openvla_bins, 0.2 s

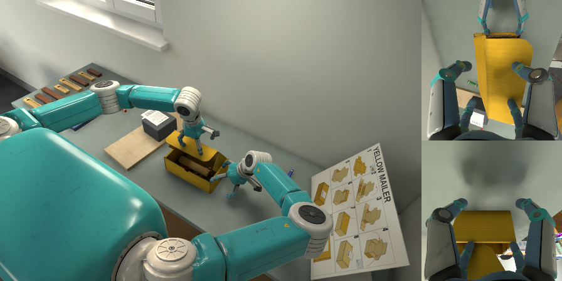R 60 155 1007, -43 40 81, -89 -7 -44, 106, tips 0 -60 123, 59 0 123, 0 60 123, -58 0 123. L -47 1 948, 10 53 84, 22 81 -54, 90, tips 0 51 123, 52 0 123, 0 -52 124, -52 0 123. Base. Camera 1699, 3 -69 -72

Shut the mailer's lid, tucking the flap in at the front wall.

128 128 128 128 128 128 185 128 128 128 128 128 128 128 128 128 128 128 128 126 144 140 118 123 132 182 128 128 128 128 128 128 128 128 128 128 128 128 128 128 128
